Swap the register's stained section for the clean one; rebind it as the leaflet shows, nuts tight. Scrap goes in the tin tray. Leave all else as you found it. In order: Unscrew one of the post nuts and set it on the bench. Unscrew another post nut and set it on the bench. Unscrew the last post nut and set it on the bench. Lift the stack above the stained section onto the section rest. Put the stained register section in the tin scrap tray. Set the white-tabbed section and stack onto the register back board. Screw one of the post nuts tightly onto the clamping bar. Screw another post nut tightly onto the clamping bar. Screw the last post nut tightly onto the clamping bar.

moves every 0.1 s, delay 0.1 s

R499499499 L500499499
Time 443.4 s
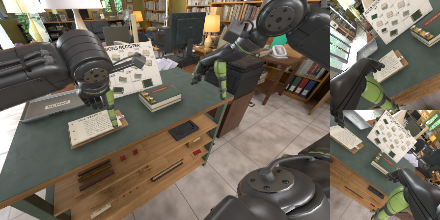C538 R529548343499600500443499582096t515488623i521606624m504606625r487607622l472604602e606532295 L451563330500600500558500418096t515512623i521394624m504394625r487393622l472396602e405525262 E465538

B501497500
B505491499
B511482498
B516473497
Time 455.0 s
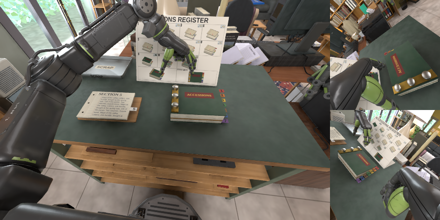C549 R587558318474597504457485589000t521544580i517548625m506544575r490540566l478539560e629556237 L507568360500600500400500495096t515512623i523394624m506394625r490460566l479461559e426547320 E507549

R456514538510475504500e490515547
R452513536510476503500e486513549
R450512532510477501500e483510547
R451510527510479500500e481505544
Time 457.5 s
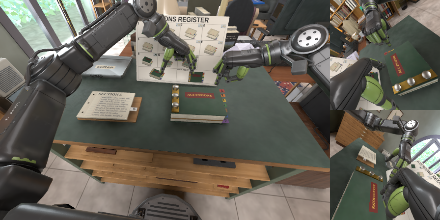C549 R543570346468594511411466531000t521544580i517548625m506544575r490540566l480534561e613561275 L507568360500600500400500495096t515512623i523394624m506394625r490460566l479461559e427546320 E507549

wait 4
R499502499 L499502499500506500500t500489501i500515501m500512500
R499505498 L499505499500513500500
R499507498 L499506500500515500500t500486501i501512500m500512500
R499506499 L499505499500515500500t500488500i501511500m500512500
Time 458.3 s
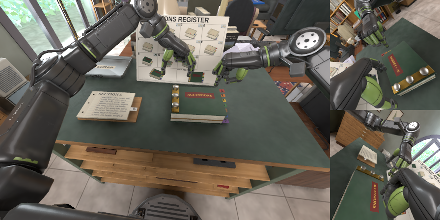C549 R543572346468594511411466531000t521544580i517548625m506544575r490540566l480534561e614562275 L507570360500600500400500509078t515500624i523410625m506406625r490460566l479461559e430547320 E507549

R499506499 L499506499500515500500t500488500i500512500m500512500
R499507498 L499506499500515500500t500488500i500512500m500512500
R499507498 L498506499500514500500t500489500i500512500m500512500
R499506499 L499505499500514500500t500490500i500505500m500512500
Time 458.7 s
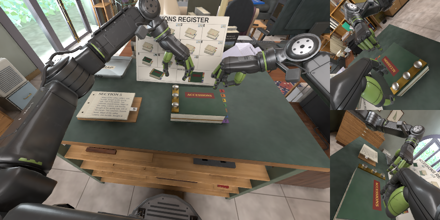C549 R543575345468594511411466531000t521544580i517548625m506544575r490540566l480534561e614563274 L506573360500600500405500531048t515486625i524424626m506421625r490460566l479461559e435548321 E507549

R499506499 L499505500501515500500t500492500i500505500m500505500
R498507499 L499505500501515500500t500497500m500504500
R498507498 L499505499500514500500t500501500i500501500m500501500
R498506498 L498505499500514500500t501492498i499505499m500506498r500499499l500500499
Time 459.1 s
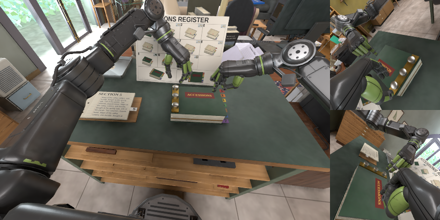C549 R543579345468594511411466531000t521544580i517548625m506544575r490540566l480534561e614565273 L506576361500600500414500551036t515479625i524429626m506429625r490460566l479461559e442548321 E507549

R499506499 L498506499500515500500t500499500i500501500m500501500r500499500l500500501
R499507499 L499506499500515500500t500490498i500505499m500504499r500499499l500500499
R499507499 L499506499500514500500t499502501i500498501m500498501r500500501l500500501
R499506499 L499506499501514500500i500498500
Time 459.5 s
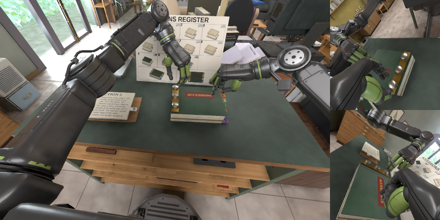C549 R543582345468594511411466531000t521544580i517548625m506544575r490540566l480534561e614566272 L506579361500600500427501569026t515473623i524432625m506432625r490459566l478461559e451547320 E507549

R498506499 L499506499501512501500
R498506498 L498505499500509501500
R499506498 L498505499500506500500e515493497
R499505499 L498505498500504500500e508494498
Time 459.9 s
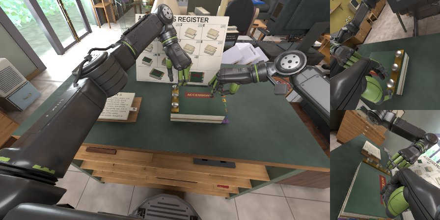C549 R542585345468594511411466531000t521544580i517548625m506544575r490540566l480534561e614568272 L506582361500600500438500579033t515477625i524430625m506430625r490460567l478461560e459544319 E507549

R499505500 L498504498500502500500
R498505500 L499504498500501500500
R498506499 L499505498
R499505499 L499505498
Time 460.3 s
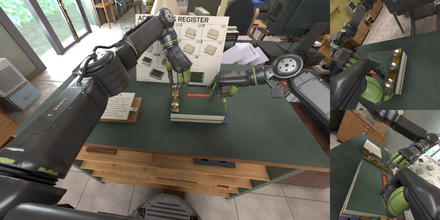C549 R542588345468594511411466531000t521544580i517548625m506544575r490540566l480534561e614569271 L506584361500600500440500580033t515477625i524430625m506430625r490460567l478461560e460544319 E507549

R500505499 L498505498
R499506499e501499499 L498504498
R499509499 L499504499e500498499
R499511499 L499505499
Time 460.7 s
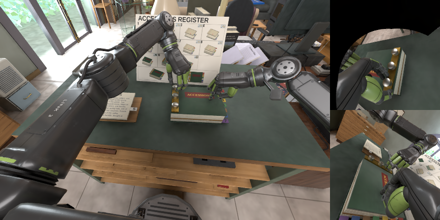C549 R542589346467594512411465531000t521544580i517548625m506544575r490540566l480534561e615569271 L506586361500600500440500580033t515477625i524430625m506430625r490460567l478461560e459545320 E507549

hold
R499511499
hold
Li500499501
Lt500494500i500503501m500505500
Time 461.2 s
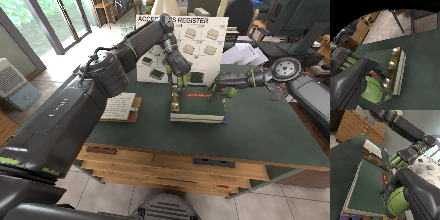C549 R542589346467593512412464531000t521544580i517549625m506544575r490540566l480534561e615569272 L506587361500600500440500580032t515477625i523430625m506430625r490460567l478461560e459545320 E507549

L499500500
L499498500t500494500i501505500m500505500
Lt500501500i500506500m500505500
Ri500499500 L499498500500499500500i500506500m500505500
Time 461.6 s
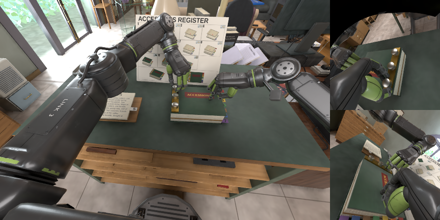C549 R542589346466593512412464531000t521544580i517549625m506544575r490540566l480534561e615569272 L506586361500600500440500580022t515471625i524434626m506435626r490460567l478461560e459545320 E507549

Li500506500m500500499
Lt501493498i500503498m500503498r500500499l501500499
Lt502482495i499508497m500508496r500500497l501500497
Lt503473491i498512495m500513495
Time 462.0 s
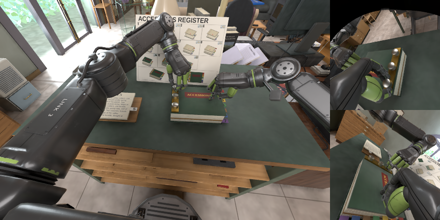C549 R542589346466593512412464531000t521544580i517548625m506544575r490540566l480534561e614569272 L506586361500600500439500579018t515470624i524437625m506436625r490460565l479461559e458545320 E507549

L499499500500499500500t503474490i497514495m499514494r500500497l501500497
R499511499 Lm499515494r500500497l501500497
L499499499501496500500i497515495r500500497
L499499499501492500500r500500497l500500498
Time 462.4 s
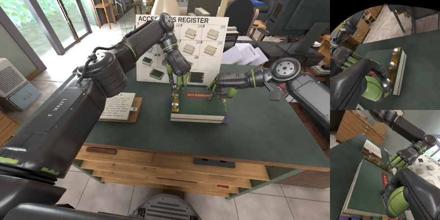C549 R542589346466593512412464531000t521544580i517548624m506544575r490540566l480534561e615569271 L506586361499600500438500579016t515468624i524437625m506437625r490460562l479461556e458545320 E507549

L499499499500487499500i498514495r500500497l500500498
L499499500499482499500
L499498499500477499500r500499497l500499498
L499498499500473500500e460502500
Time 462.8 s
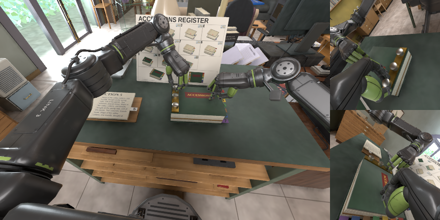C549 R543589346466593512412464531000t521544580i517548624m506544575r490540566l480534561e615569271 L506586361499600500419499559016t514468624i524439625m506437625r490460558l479460553e443548322 E507549

L499499499500469499500
L499499499500465499500r500499499l500499499
L499499499500459500500e458492492
L499499499500454500500e463481491
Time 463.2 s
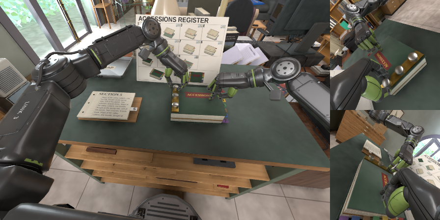C549 R543589346466593512412464531000t521544580i517548624m506544575r490540566l480534561e615569271 L507586361499600501401499510016t514468624i524439625m506437625r490459557l478459551e425546320 E507549

L499499498500455500500r499499499l500499499
L499499499499458499500
L499500499500459500500e492473493
L498500499500460501500i498511496m499516493r500499500
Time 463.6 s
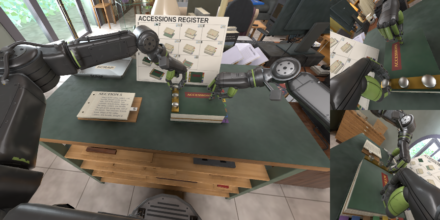C549 R543589346466593512412464531000t521544580i517548625m506544575r490540566l480534561e615569271 L507586360500600500414500449015t515468623i524440625m506436625r490458556l478458551e417537317 E507549

L498500499500460501500e508483499
L497500500500458501500e513495503
L497500500500452501500
L497500500500448501500
